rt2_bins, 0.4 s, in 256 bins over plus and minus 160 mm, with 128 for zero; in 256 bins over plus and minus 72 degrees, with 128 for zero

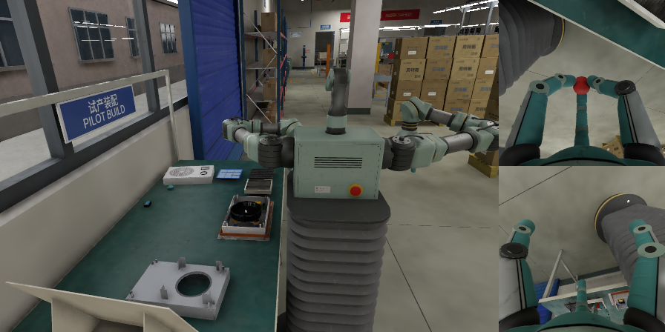R 325 -344 1044, 1 1 -100, -63 78 0, 142, tips 0 -82 147, 71 41 146, -71 41 146. L 407 117 943, 5 -8 -100, 61 80 -3, 21, tips 0 17 146, 16 -10 146, -16 -10 146. Base. Camera -1015 155 1545, 92 13 -36, 12 -99 -3

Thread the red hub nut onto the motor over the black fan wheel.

0 128 131 129 128 128 128 0 128 128 128 128 128 128 128 128 128 128 130 128 128 128 128 244 128 128 128 128 128 128 128 128 128 130 113 134
